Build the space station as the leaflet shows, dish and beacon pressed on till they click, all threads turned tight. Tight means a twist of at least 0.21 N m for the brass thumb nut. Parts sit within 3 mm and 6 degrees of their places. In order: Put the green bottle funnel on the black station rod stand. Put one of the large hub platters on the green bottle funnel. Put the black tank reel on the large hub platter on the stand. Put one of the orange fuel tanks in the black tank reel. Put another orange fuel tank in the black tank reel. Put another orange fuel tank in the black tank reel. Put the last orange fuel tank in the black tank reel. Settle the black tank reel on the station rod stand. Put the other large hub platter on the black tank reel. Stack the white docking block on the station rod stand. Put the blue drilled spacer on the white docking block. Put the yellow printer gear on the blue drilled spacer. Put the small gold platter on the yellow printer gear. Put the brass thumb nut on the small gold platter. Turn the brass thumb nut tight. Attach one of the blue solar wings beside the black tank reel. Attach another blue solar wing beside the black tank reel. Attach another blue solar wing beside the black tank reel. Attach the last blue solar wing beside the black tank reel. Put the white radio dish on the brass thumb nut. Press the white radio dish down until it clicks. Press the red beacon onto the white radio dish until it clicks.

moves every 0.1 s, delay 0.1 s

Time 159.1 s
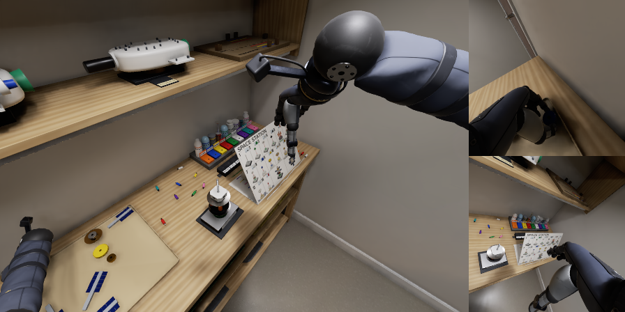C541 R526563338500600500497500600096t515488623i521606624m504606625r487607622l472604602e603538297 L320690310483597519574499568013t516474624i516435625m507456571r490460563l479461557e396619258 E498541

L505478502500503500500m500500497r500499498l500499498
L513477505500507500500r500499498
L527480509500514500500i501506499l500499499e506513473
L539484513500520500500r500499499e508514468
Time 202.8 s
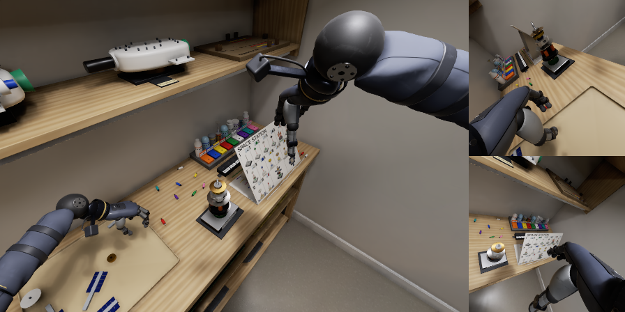C541 R526563338500600500496500600096t515488623i521606624m504606625r487607622l472604602e603538297 L407667338507599493424501435038t515480625i524427625m506427626r490460566l479461559e381608250 E498541

L466517478503506503500
L465517478503506503500
L467517478503506502500
L472514482502505502500
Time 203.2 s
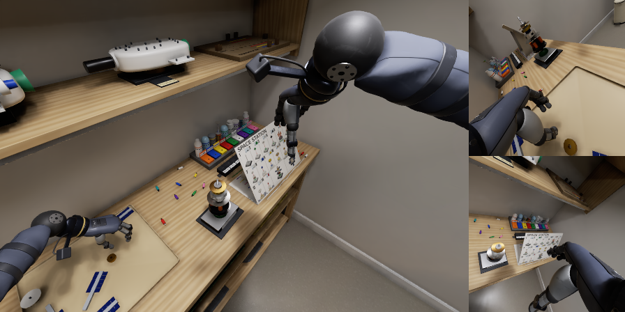C541 R526563338500600500497500600096t515488623i521606624m504606625r487607622l472604602e603538297 L392674328502600497418500442038t515480625i523427625m506427626r490460566l479461559e377607243 E498541

L479511487502504502500
L489506493
hold
hold
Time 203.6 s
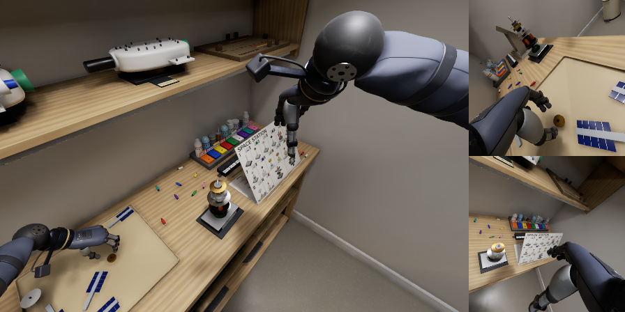C541 R526563338500600500497500600096t515488623i521606624m504606625r487607622l472604602e604538297 L383679322500600500415500447038t515480625i523427625m506427626r490460566l479461559e377606240 E498541

hold
hold
L500508500
L500516500500501500500
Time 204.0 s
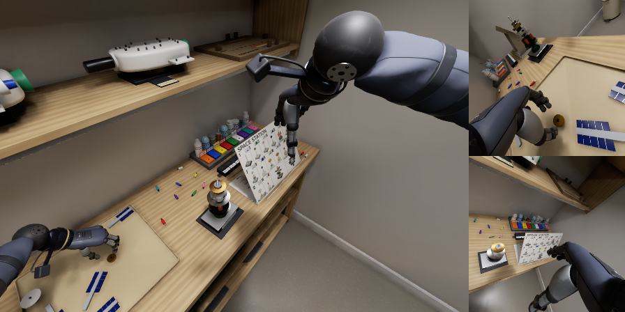C541 R526563338500600500497500600096t515488623i521606624m504606625r487607622l472604602e603538297 L382679322500600500415500447038t515480625i523427625m506427626r490460566l479461559e377606240 E498541

L501519499
L500518500t500495500i500504500m500505500
L500516500t500494500i500505500
L500513500t500494500i500505500m500506500
